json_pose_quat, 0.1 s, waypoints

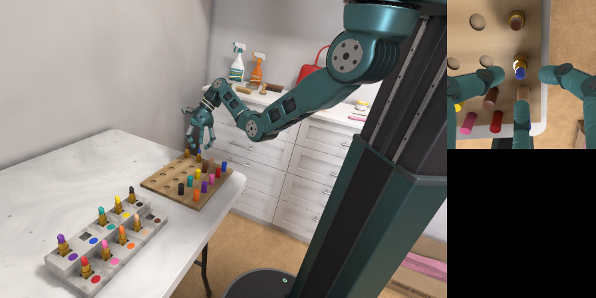R 365 -412 99, 0 0 -100, -91 -42 0, 41, tips 0 -29 152, 25 15 152, -25 14 153. Base. Camera 422 490 551, -15 -88 -46, -99 11 12
{"arm": {"position": [0.365, -0.412, 0.099], "rotation": [0.002, 0.841, -0.541, 0.002], "gripper": 0.041, "thumb": [0.000, -0.029, 0.152], "index": [0.025, 0.015, 0.152], "middle": [-0.025, 0.014, 0.153]}, "base": [0.000, 0.000, 0.000]}

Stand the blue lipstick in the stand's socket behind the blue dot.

{"arm": {"position": [0.365, -0.412, 0.079], "rotation": [0.001, 0.841, -0.540, 0.001], "gripper": 0.031, "thumb": [0.000, -0.024, 0.152], "index": [0.021, 0.013, 0.152], "middle": [-0.020, 0.011, 0.153]}}
